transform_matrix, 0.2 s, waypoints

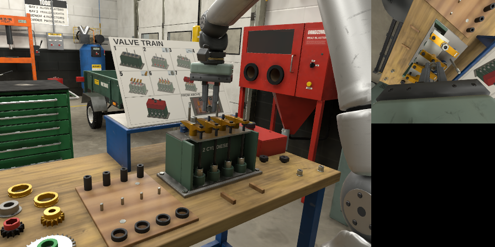R 540 -119 212, 0 0 -100, 76 64 0, 16. Base. Camera -55 367 366, 80 -54 -26, -55 -83 4
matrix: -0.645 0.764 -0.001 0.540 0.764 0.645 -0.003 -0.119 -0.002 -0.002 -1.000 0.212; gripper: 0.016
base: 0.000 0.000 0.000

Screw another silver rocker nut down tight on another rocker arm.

matrix: -0.644 0.765 -0.001 0.540 0.765 0.644 -0.003 -0.120 -0.002 -0.003 -1.000 0.208; gripper: 0.000
